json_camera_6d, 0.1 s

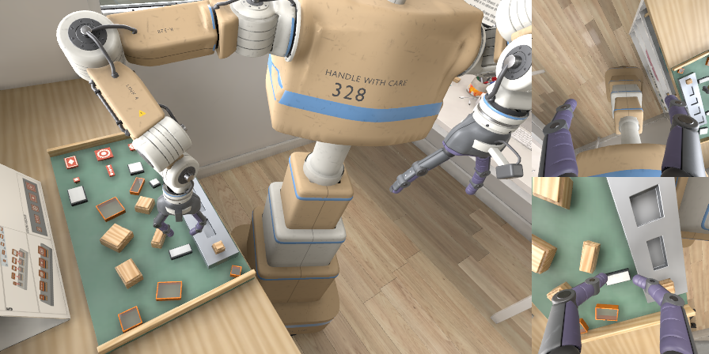R -207 134 784, -14 66 73, 98 -2 21, 36, tips 0 -27 146, 0 26 146. L 300 18 562, -15 66 74, -98 -3 -17, 126, tips 0 75 146, 0 -74 147. Base. Camera 767, 15 -66 -74
{"right": {"position": [-0.207, 0.134, 0.784], "rotation": [-0.154, -0.747, 0.646, 0.977, -0.019, 0.211], "gripper": 0.036, "thumb": [0.000, -0.027, 0.146], "index": [0.000, 0.026, 0.146]}, "left": {"position": [0.300, 0.018, 0.562], "rotation": [0.095, 0.751, -0.653, -0.985, -0.026, -0.173], "gripper": 0.126, "thumb": [0.000, 0.075, 0.146], "index": [0.000, -0.074, 0.147]}, "base": [0.000, 0.000, 0.000]}

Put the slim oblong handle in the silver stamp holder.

{"right": {"position": [-0.251, 0.129, 0.791], "rotation": [0.009, -0.740, 0.672, 0.989, 0.104, 0.101], "gripper": 0.037, "thumb": [0.000, -0.026, 0.146], "index": [0.000, 0.026, 0.146]}, "left": {"position": [0.301, 0.019, 0.562], "rotation": [0.095, 0.751, -0.653, -0.985, -0.026, -0.173], "gripper": 0.126, "thumb": [0.000, 0.075, 0.146], "index": [0.000, -0.074, 0.147]}, "base": [0.000, 0.000, 0.000]}
